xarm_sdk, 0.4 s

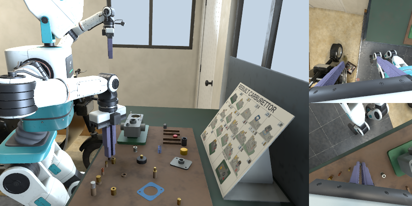R 302 -323 40, 0 0 -100, 77 64 0, 9. L 336 414 318, 0 0 -100, 0 -100 0, 128. Base. Camera 293 -1062 455, 21 93 -29, 98 -22 2
right.set_servo_cartesian([302.0, -322.7, 39.6, -179.9, 0.1, 130.0])
right.set_gripper_position(58)
left.set_servo_cartesian([336.4, 413.6, 317.6, 180.0, 0.0, 0.0])
left.set_gripper_position(850)
base.move(0.0, 0.0, 0.0)

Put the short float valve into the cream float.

right.set_servo_cartesian([302.0, -322.7, 49.6, -180.0, 0.1, 130.0])
right.set_gripper_position(38)
left.set_servo_cartesian([336.5, 413.4, 317.8, 180.0, 0.0, 0.0])
